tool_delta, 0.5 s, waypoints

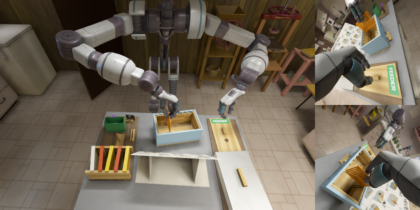R 64 753 621, 1 94 -34, 98 6 20, 0, tips 23 49 153, 31 68 152, 6 67 153. L 428 803 674, 14 97 -22, 88 -2 48, 31, tips 21 -32 153, 30 -84 155, 6 -84 154. Base. Camera 954, 0 73 68, 100 0 0

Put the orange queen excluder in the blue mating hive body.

R515503548t501512496i499492497m501493496 L500500500500500500499t500500500i500500500m500500500
